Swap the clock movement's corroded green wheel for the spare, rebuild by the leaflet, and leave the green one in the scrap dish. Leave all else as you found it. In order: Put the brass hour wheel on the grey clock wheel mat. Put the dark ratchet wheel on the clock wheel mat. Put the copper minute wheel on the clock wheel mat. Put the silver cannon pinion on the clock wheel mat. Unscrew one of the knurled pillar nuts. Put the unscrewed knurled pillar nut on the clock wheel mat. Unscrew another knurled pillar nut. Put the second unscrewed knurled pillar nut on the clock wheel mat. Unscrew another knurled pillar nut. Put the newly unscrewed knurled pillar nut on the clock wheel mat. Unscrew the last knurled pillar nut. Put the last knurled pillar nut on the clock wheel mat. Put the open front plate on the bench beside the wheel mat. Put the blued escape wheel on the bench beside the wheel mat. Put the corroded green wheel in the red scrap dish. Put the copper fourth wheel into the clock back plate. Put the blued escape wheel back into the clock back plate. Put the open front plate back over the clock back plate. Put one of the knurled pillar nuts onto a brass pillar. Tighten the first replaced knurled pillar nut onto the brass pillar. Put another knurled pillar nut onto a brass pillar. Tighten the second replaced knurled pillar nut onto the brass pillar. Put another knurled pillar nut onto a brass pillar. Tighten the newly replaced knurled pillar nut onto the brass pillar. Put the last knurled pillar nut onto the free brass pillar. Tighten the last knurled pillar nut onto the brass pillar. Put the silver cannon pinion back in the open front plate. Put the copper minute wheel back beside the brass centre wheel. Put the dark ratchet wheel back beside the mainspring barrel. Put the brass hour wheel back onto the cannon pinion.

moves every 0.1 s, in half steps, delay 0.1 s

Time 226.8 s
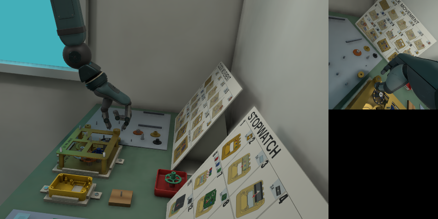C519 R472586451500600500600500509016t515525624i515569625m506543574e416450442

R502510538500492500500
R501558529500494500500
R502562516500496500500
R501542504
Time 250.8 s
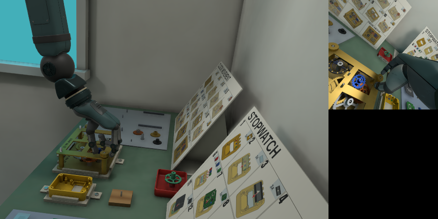C519 R469590414500600500598500480017t515525624i515569625m506544574e416452420

R500486500
R498474504500498500500
R488464524500494500500
R476462545500490500500
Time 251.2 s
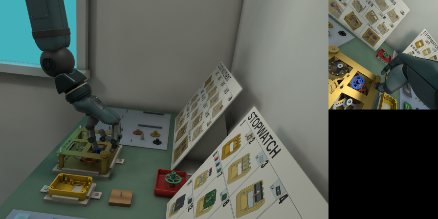C519 R469586414500600500598500481017t515524624i515569625m506544574e414450421

R462472567500486500500
R453488586500482500500
R451496592501480502500
R450500595501480502500
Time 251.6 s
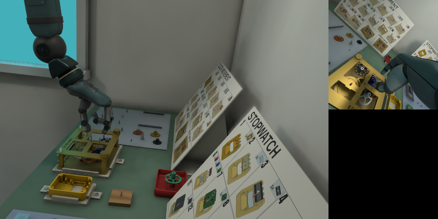C519 R461581427501600500600499491017t515524624i515569625m506544574e411443428

R449500596500478500500
R449502596500476500500
R450508595501476502500
R452518591501476502500
